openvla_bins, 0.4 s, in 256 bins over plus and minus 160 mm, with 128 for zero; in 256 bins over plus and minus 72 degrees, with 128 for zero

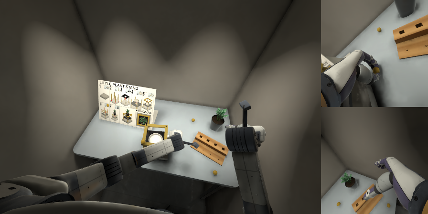R 351 92 570, 6 3 100, 100 8 -7, 96, tips 15 -12 123, 21 106 124, 4 106 125, -13 107 122, -28 104 102. L 109 226 853, 0 66 75, -20 73 -65, 17, tips 15 -29 124, 24 -61 126, 7 -61 125, -9 -40 60, -20 -37 58. Base. Camera 1648, 0 -66 -75

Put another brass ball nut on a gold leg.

128 128 128 128 128 128 255 128 128 128 128 128 128 128 128 128 128 128 128 128 128 128 137 111 112 135 129 120 5 128 128 128 128 128 128 128 128 128 128 128 128 128 128 128 128 128 128
